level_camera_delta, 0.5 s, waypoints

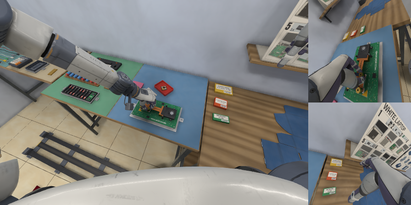R 416 197 325, 0 100 0, 73 0 68, 96, tips 15 -12 123, 21 106 124, 4 106 125, -13 107 122, -28 104 102. L -29 504 331, 0 100 0, -96 0 -26, 3, tips 15 -34 124, 16 -60 125, 7 -45 63, -10 -43 56, -22 -41 51. Base. Head -5 54. Camera 564, 0 81 59, 100 0 0

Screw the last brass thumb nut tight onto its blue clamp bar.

R500500500500499500500 L500500500499609501497t502490497i502511497m500500500r500500500l500500500 B500500500 E501500
